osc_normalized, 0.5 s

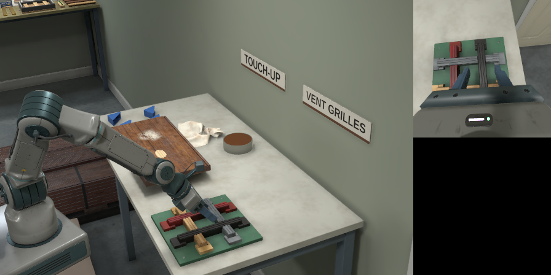R 439 -376 96, 57 -21 -79, -34 -94 0, 58. Base. Camera -403 -1343 993, 59 67 -45, 73 -68 -5

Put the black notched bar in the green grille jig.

[-0.002, 0.001, 0.120, 0.000, 0.000, 0.000, -0.05, 0.000, 0.000, 0.000]
